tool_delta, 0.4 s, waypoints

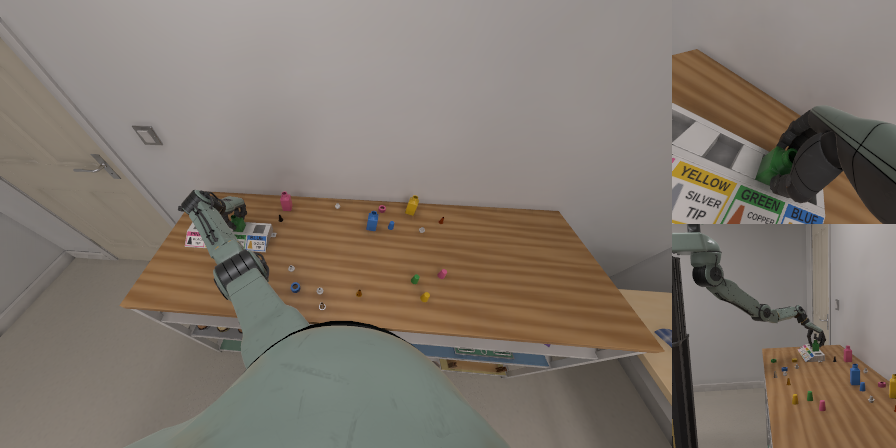R -429 734 626, 0 100 0, 22 0 98, 37, tips 16 26 149, 31 81 150, 8 83 150, -13 52 68. Base. Head 5 50. Camera 818, 0 77 64, 100 0 0

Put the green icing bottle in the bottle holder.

R499499519500500504485t510539488i498481494m499481493r500500500 B500500500 E501500
